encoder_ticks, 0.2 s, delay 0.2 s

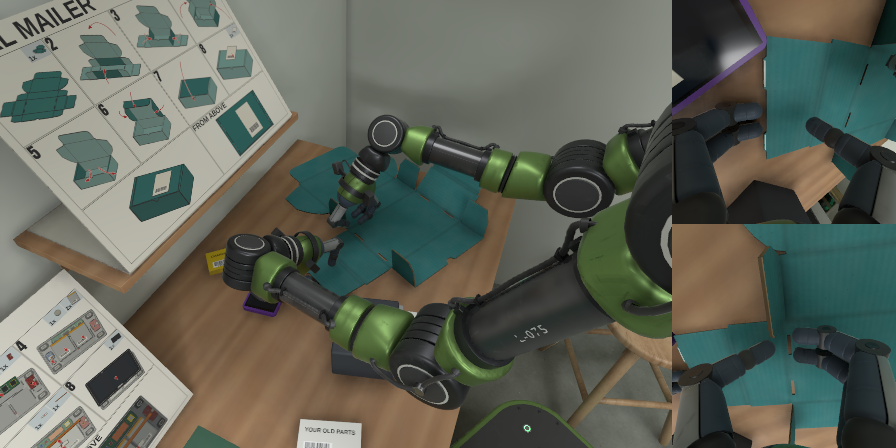R joints -25 34 60 35 -73 105, 635 102 36, 13 0 -99, 5 -100 1, 17, tips 0 -17 129, 12 17 130, -12 16 130. L joints 20 18 72 65 -104 79, 565 231 16, 9 -44 -90, 2 -90 44, 43, tips 0 31 130, 12 -29 131, -12 -29 131. Torso joints 578. Camera 62 541 740, 59 -41 -70, -58 -82 -1
1758,2430,2726,2448,1221,3244,17,0,-17,129,12,17,130,-12,16,130,2277,2249,2872,2792,867,2952,43,0,31,130,12,-29,131,-12,-29,131,578

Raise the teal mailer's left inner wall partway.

1773,2533,2545,2471,1279,3180,18,0,-18,129,12,17,130,-12,17,131,2277,2248,2874,2791,867,2952,42,0,30,130,12,-29,130,-12,-29,130,578
